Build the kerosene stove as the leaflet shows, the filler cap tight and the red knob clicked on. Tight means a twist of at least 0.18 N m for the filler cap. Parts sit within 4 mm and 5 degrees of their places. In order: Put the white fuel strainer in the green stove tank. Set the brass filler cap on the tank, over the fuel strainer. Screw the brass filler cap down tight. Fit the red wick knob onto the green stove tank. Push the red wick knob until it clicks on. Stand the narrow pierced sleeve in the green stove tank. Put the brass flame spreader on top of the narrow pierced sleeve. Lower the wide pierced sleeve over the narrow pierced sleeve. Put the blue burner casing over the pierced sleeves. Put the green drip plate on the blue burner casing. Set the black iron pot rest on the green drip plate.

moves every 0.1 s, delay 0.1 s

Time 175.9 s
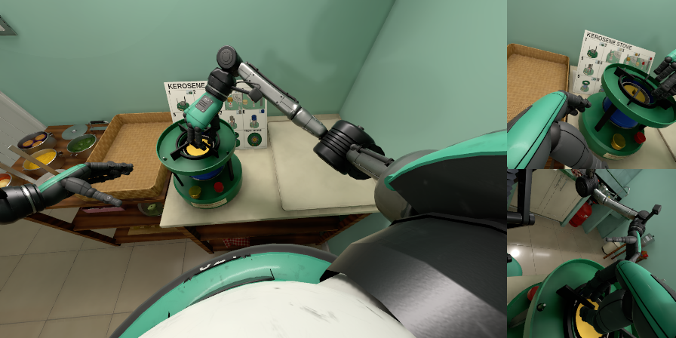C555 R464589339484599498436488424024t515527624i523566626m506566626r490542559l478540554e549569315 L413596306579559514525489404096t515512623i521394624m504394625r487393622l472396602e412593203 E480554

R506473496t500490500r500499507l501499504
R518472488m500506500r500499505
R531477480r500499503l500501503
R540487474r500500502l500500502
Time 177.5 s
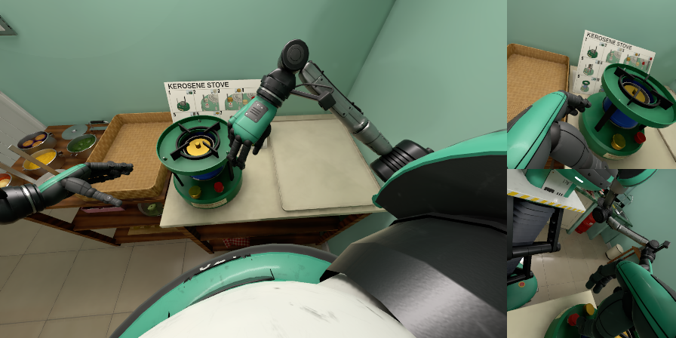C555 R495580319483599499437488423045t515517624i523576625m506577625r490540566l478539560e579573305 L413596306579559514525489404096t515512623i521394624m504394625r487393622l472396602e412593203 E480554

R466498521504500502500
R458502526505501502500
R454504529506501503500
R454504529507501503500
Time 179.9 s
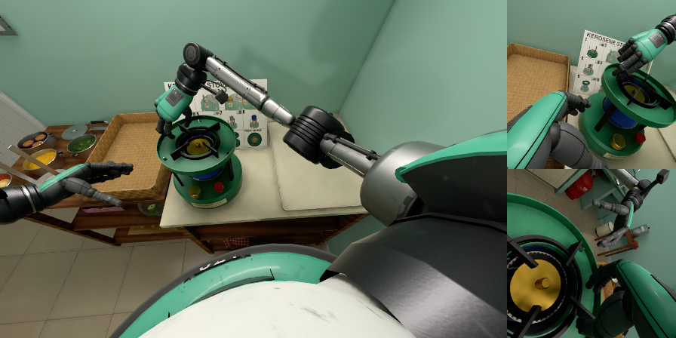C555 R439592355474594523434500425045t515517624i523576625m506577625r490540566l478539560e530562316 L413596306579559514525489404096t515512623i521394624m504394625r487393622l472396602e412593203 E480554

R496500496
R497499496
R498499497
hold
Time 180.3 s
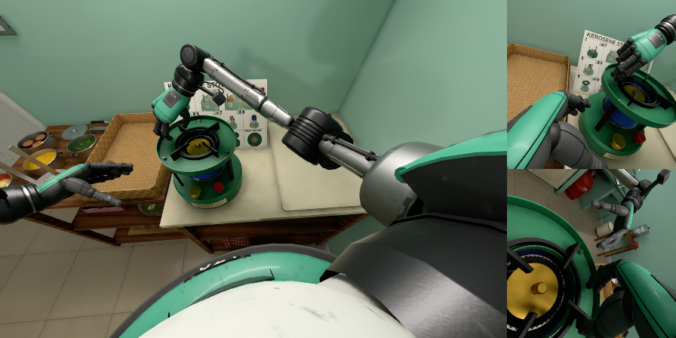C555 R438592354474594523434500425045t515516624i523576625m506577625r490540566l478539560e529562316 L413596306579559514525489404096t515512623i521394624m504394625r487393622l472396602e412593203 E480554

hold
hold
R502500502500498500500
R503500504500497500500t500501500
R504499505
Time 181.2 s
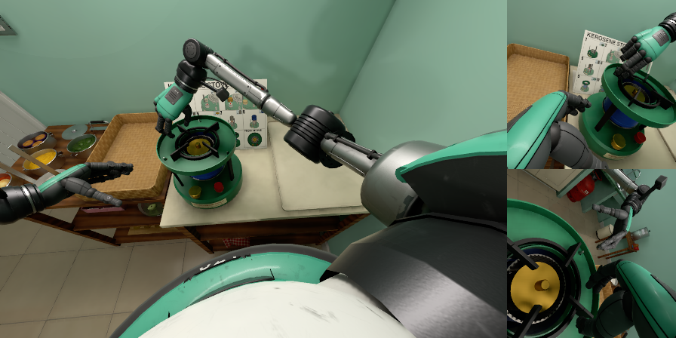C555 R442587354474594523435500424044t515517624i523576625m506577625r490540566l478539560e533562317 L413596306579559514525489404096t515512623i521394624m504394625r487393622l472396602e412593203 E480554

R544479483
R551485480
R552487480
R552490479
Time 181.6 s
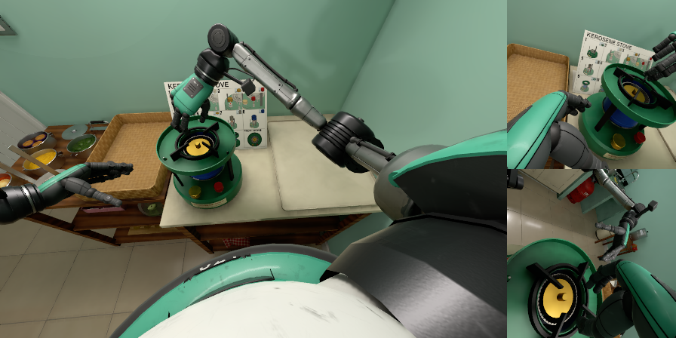C555 R461580346473593524435500424044t515517624i523576625m506577625r490540566l478539560e552567317 L413596306579559514525489404096t515512623i521394624m504394625r487393622l472396602e412593203 E480554

R552491479
R552492479
R553493479
R553494479
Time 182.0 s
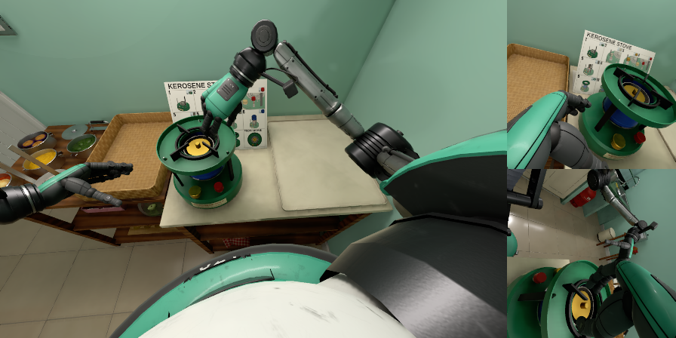C555 R483576338473593523435500424044t515517624i523576625m506577625r490540566l478539560e572570311 L413596306579559514524489404096t515512623i521394624m504394625r487393622l472396602e412593203 E480554

R551494480
R544495483
R534496486
R519498492
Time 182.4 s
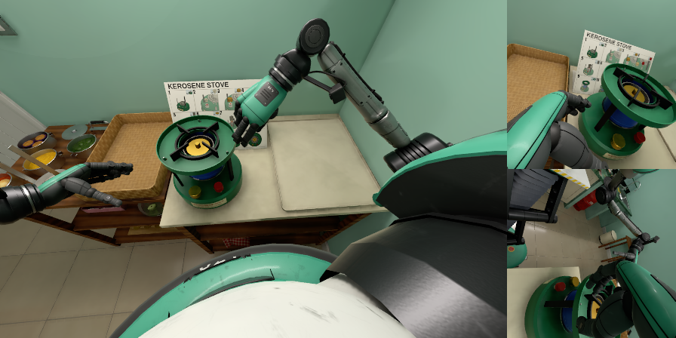C555 R501574330473593523435500424044t515517624i523576625m506577625r490540566l478539560e589568303 L413596306579559514525489404096t515512623i521394624m504394625r487393622l472396602e412593203 E480554

R507499498
hold
hold
hold
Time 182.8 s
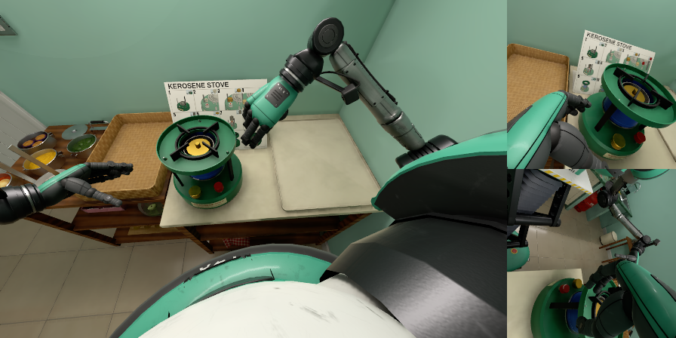C555 R503574330474594523435500424044t515517624i523576625m506577625r490540566l478539560e591567302 L413596306579559514525489404096t515512623i521394624m504394625r487393622l472396602e412593203 E480554

hold
hold
hold
hold
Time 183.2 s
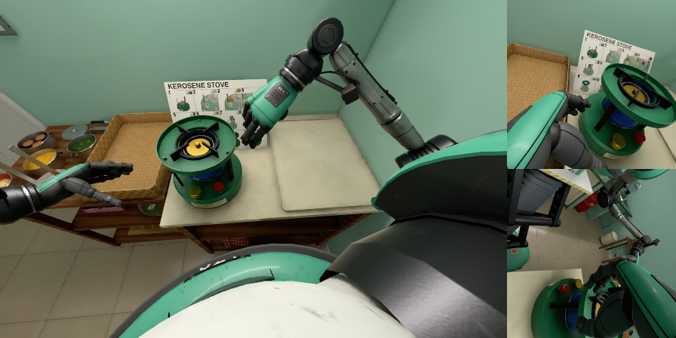C555 R503574330474594523435500424044t515517624i523576625m506577625r490540566l478539560e590567302 L413596306579559514525489404096t515512623i521394624m504394625r487393622l472396602e412593203 E480554

hold
hold
hold
hold
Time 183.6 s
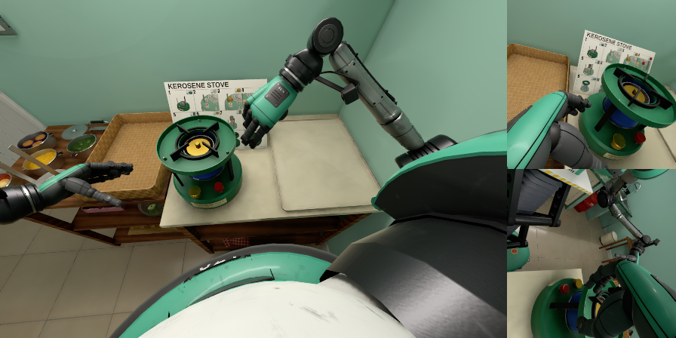C555 R503574330474594523435500424044t515517624i523576625m506577625r490540566l478539560e590567302 L413596306579559514525489404096t515512623i521394624m504394625r487393622l472396602e412593203 E480554

done
